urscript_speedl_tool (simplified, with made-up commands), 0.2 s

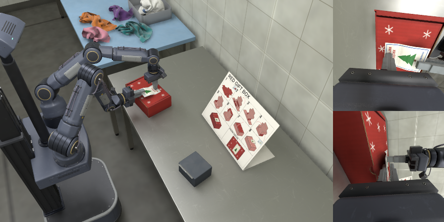R -181 1242 1338, 80 17 58, 14 -99 10, 9. L -108 1252 1385, 0 100 0, -82 0 -58, 0. Base. Camera 2127, -2 72 69, 100 3 0

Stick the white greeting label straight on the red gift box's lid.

right: speedl(in_tool([-0.002, -0.001, -0.010, 0.00, 0.00, 0.00]), a=5)
right: rq_move(219)
left: speedl(in_tool([0.000, 0.000, 0.000, 0.00, 0.00, 0.00]), a=5)
left: rq_move(255)
set_base([0.000, 0.000, 0.00])
